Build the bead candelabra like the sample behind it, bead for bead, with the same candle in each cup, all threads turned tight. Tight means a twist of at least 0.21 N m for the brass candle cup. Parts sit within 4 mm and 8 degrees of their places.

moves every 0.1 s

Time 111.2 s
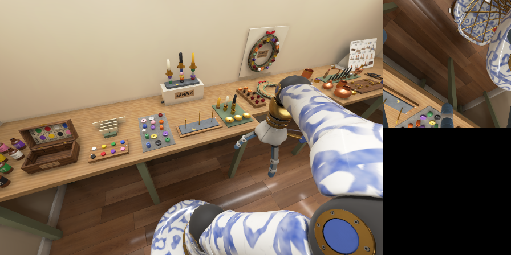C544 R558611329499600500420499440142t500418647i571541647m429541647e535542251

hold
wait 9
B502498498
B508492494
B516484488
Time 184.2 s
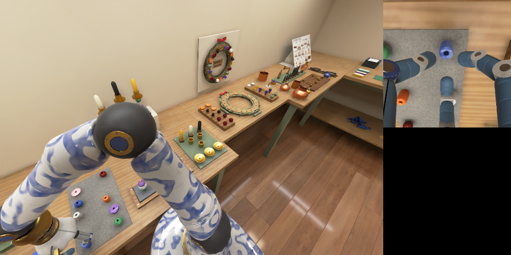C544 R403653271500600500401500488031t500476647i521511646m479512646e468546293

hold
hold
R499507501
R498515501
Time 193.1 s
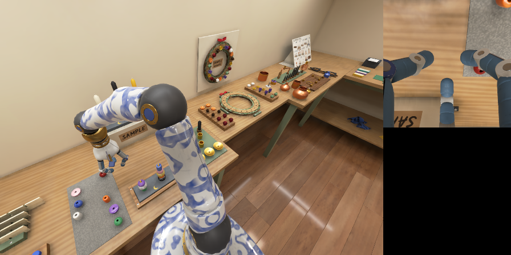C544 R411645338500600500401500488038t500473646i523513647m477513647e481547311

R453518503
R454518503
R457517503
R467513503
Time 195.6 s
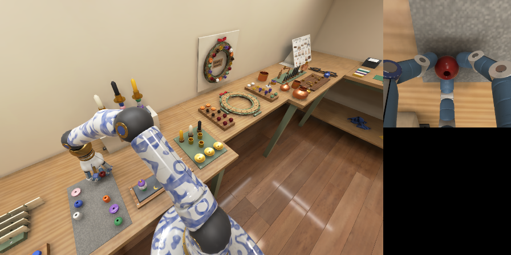C544 R388667340499600500401500488026t500478647i518510648m482510648e458568320

Rt500517491i478487486m523487485
Rt500527484i466481474m534480473
Rt500530482i465480471m536480470
Rt500529482i465479471m535480471
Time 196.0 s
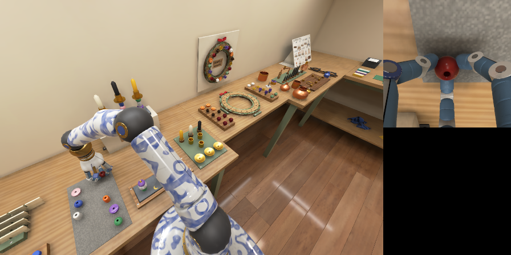C544 R388667340500600500401500488022t500480646i516510646m485509646e458568320

Rt500528483
Rm534480472
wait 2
R500491500
R503482500
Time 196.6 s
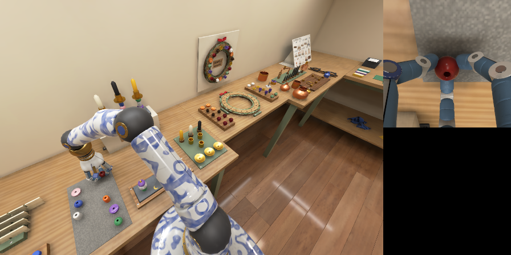C544 R388665340500600500401500488022t500480645i516510646m484509646e459568320

R515477501
R529476503
R541477504
R548479504
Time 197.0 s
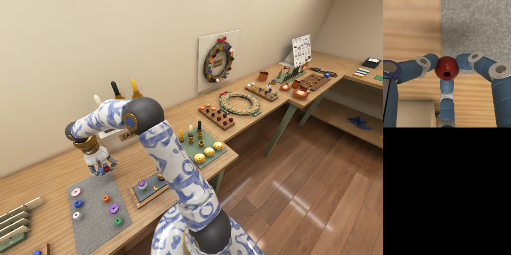C544 R399656341499600501401499488022t500480645i516510646m484509646e469558318

R551480505
R552481505
R553481505i466478471
R553480505
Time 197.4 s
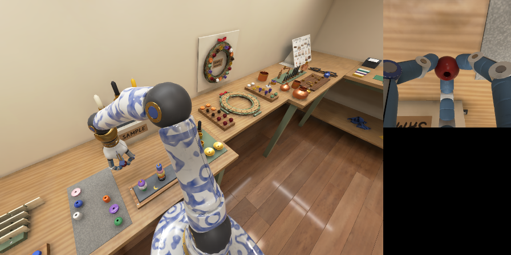C544 R421647343499600501401499488022t500480645i516510646m484509646e486546310

R552481505
R552481505
R553480505
R553480505
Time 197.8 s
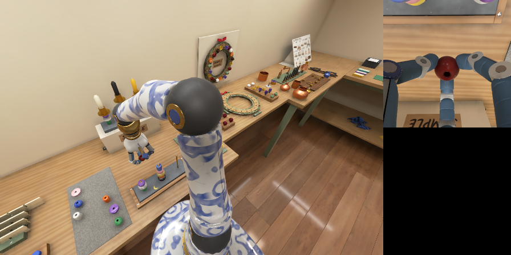C544 R444639345499600501401499488022t500480645i516510646m484509646e498538297

R553482505
R554483505
R553485505
R551487505
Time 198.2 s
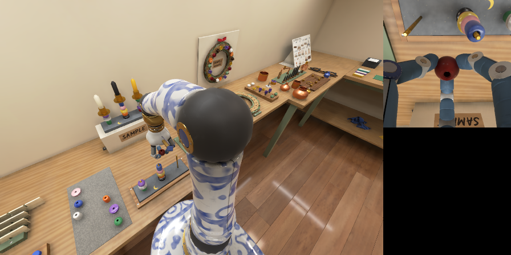C544 R467632347498600501401498488022t500480645i516510646m484509646e503535282

R539491503i467477471m534481472
R526494503
R513498502
hold
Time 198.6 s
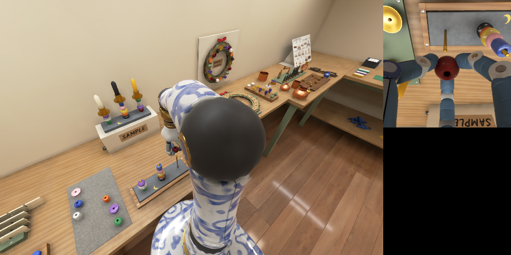C544 R478629348499600500401499488022t500480645i517510646m485509645e504534278

hold
hold
R500507500
R500515501
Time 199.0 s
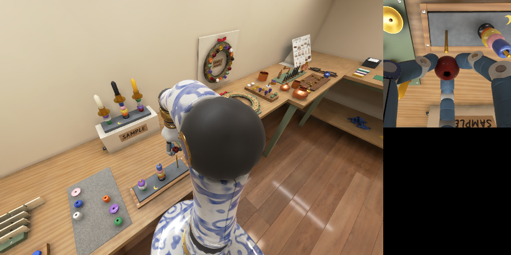C544 R479630348499600500401499488022t500480645i517510646m485509645e504534278

R500518501
R500518500
R500518500
R500520500
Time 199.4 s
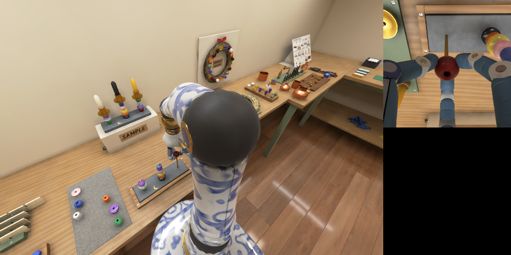C544 R479638348499600500401499488022t500480645i517510646m485509645e505535283

R500528500
R500535500
R500538500
R500535500i466478471m533480474e504507530
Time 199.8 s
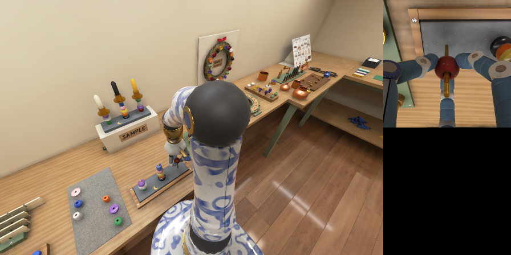C544 R479651348499600500401499488022t500480645i517510646m485509645e505536293

R500527500e504506524
R500518500
hold
R500502500
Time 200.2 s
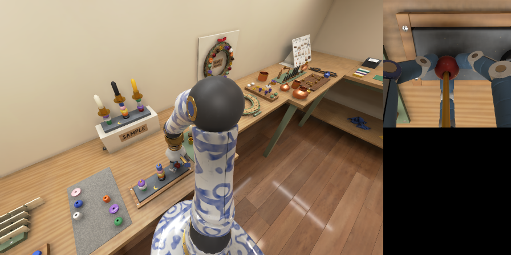C544 R479662348499600500401499488022t500480645i517510646m485509645e506538301

hold
hold
Rt500522488i472482480m526485482
Rt500508497i490493495m510494496
Rt500499500i500500501m500500501
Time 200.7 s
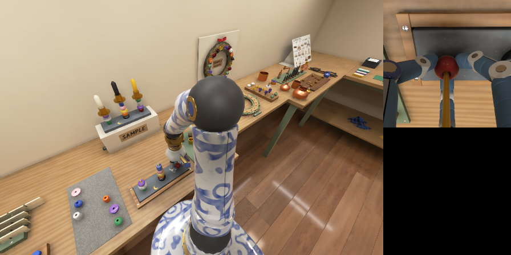C544 R479662348499600500401499488022t500480645i517510646m485509646e506538301

Rt500499500i501501500m499500500
Rt500499499i501501499m499501499
Rt500499500i501501499m499501499
Rt500497499i503501499m497502499
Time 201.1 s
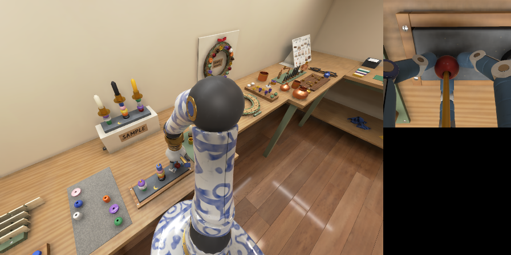C544 R479662348499600500401499488028t500477646i519511646m482510646e506538301

Rt500497500i503501500
Ri503501500m497502500
Rm497502501
R500498500t500499501i501501501m497502501
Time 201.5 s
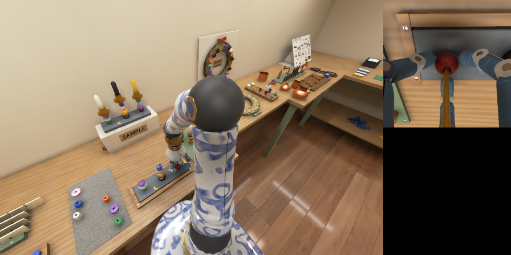C544 R479662348499600500401499488034t500474646i522512646m480512646e506538301

R500491500
R500482500i501501500
R500468500
R500454500m499500500
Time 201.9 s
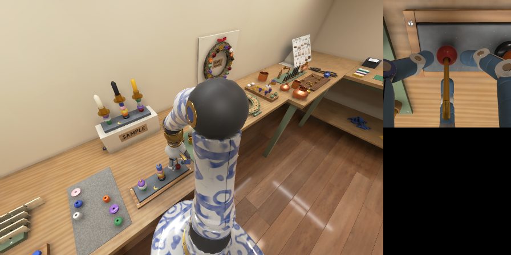C544 R479654348499600500401499488037t500473646i523513646m477513647e506536293

R499448499
R496449497t500497500i502502500m497501500
R483462487499501500500
R468476476499503500500i502501500
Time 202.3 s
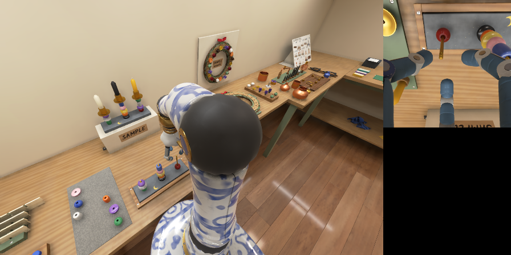C544 R477635347499600501401499488040t500472646i524514646m476514647e504534278

R459487470500504500500m499501500
R457494468500505500500
R456501467499506500500
R457507468499506501500
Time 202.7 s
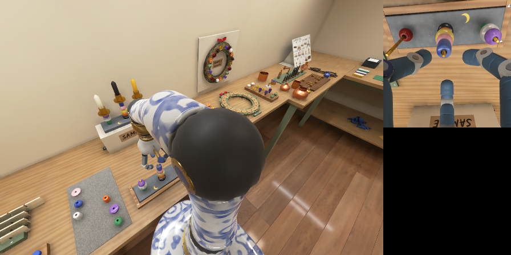C544 R458630332500600501400500496043t500470646i526515646m474515647e502534273

R458515469499506501500
R459521469499506501500
R460524471499506501500
R461525471499506501500
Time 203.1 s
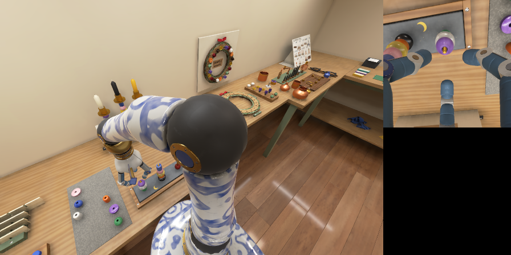C544 R440638319500600501400500505043t500470646i526515646m474515647e500535282

R461527471499506501500
R462529471500506501500e476512540
R463529472500506502500
R465527474500506502500
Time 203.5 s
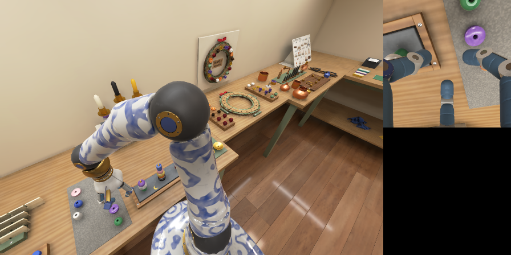C544 R424650307500600501401500514043t500470646i526515646m474515647e489540298

R473521480500505501500
R482514486499503501500
R492507493
hold
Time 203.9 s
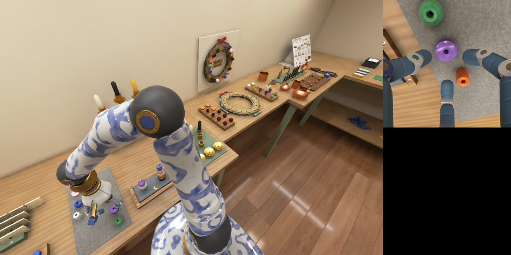C544 R416656301500600500402499519043t500470646i526515646m474515647e480544302

hold
hold
R500506500
R500513500
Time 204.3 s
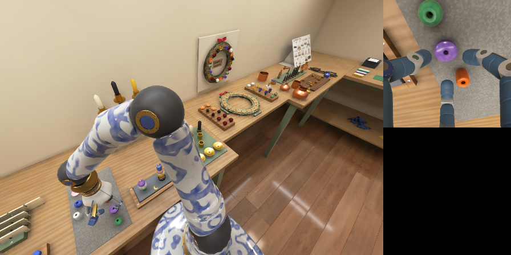C544 R416657301499600500402499519043t500470646i526515646m474515647e480544303

R499519500
R499522500
R500519501
R500512500
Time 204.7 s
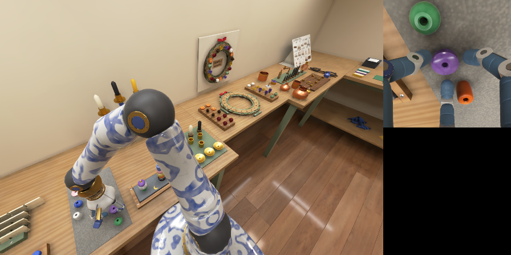C544 R416666301499600500402499519043t500470646i526515646m474515647e475547306

R501506500
hold
hold
Rt500502500i498499500m503498500
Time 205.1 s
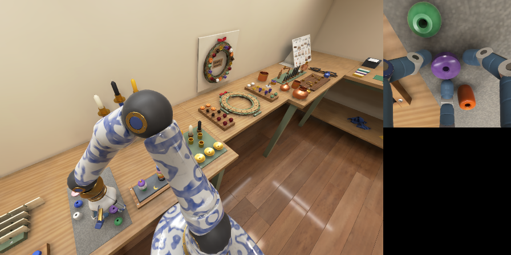C544 R416667301499600500402499519043t500470646i526515646m474515647e474548306

Rt500505500i496498500m504497500
Rm504497500
Rt500505500i496498500m505497500
Rt500505500i496498500m505498500
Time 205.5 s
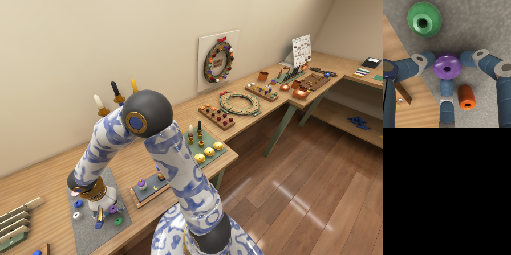C544 R416667301499600500402499519033t500476647i522513647m479512647e474548306

Rt500505500i496498500m502499500
Rt500506498i493496497m508495496
Rt500517491i478487487m523486486
Rt500527484i466480475m535480474
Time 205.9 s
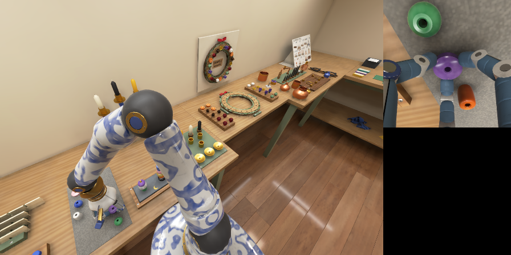C544 R416667301499600500402499519030t500478646i520512646m480511646e474548306

Rt500529482i464479472m537479471
Rm536479472
Rt500527484i464480473
hold
